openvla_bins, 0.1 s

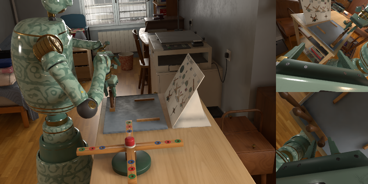R -152 13 1580, 15 78 61, 93 8 -34, 39. L -176 -180 1901, 54 68 -50, -78 18 -60, 110. Base. Camera 1486, -6 -92 -38

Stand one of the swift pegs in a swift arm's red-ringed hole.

128 131 129 128 128 128 88 128 128 128 128 128 128 255 128 128 128
